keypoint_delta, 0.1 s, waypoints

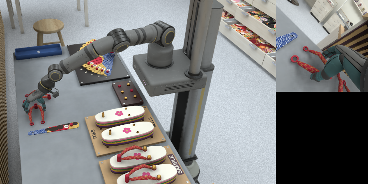R -432 966 1128, -2 100 -1, -96 -2 -29, 59, tips 13 4 104, 18 76 105, 3 74 105. Base. Camera 984, 3 60 80, 100 -5 0

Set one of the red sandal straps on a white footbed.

R499481498488499498515500507t500507500i500495500m500497500 B500500500
